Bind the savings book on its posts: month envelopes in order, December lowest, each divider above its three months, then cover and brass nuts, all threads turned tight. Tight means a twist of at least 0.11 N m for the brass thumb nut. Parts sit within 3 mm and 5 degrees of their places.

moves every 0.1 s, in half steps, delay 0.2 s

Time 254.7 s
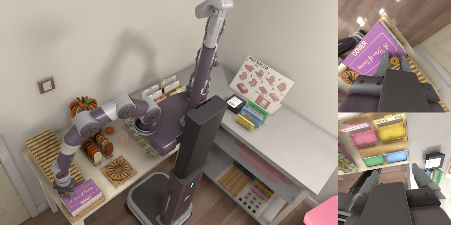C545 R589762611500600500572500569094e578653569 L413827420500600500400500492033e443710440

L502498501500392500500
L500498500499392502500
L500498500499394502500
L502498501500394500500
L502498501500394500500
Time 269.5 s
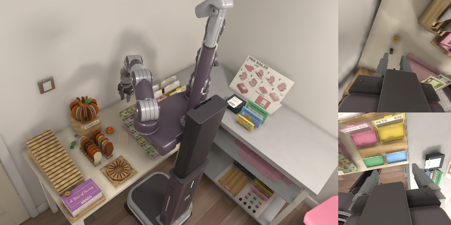C545 R589762612500600500572500569094e578652568 L468828598500600499591500458035e481722554

L503564507
L502532501
L501510498
hold
L499500497500502500500
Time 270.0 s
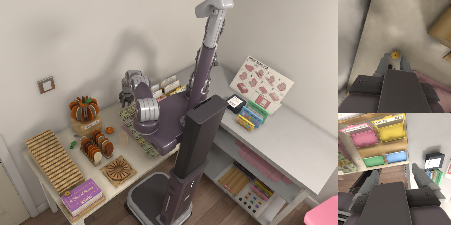C545 R589762612500600500572500569094e578652568 L469846601500600500590500456035e482738554

hold
hold
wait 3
L500498496
hold
hold
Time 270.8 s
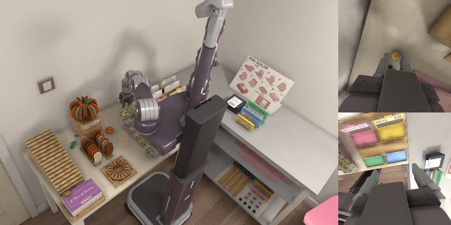C545 R589762612500600500572500569094e578652568 L469846601500600500590500455035e482739554

hold
L501502498
L502508497
L504508498
L503508499
L502510497
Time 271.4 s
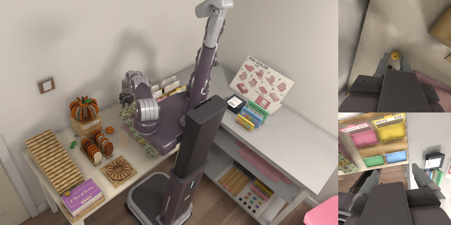C545 R589762612500600500572500569094e578652568 L469847600500600500590500455035e482740554

L502510497
L501508498
L499508497
L499508497
L499510497
